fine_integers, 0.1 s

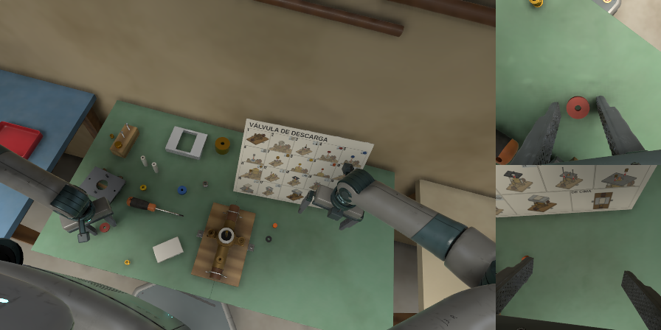R 534 -337 149, 0 0 -100, 0 -100 0, 128. L 260 321 14, 0 0 -100, -77 64 0, 53. Base. Camera 165 -131 1037, 45 8 -89, 36 -93 10
53385,-33700,14915,31405,-3,-29,12800,25971,32112,1358,13311,-28411,10,5255,0,0,0

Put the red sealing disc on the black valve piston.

53393,-33712,14905,31405,-2,-21,12800,25992,32114,1309,13326,-28447,33,5255,10,5,3
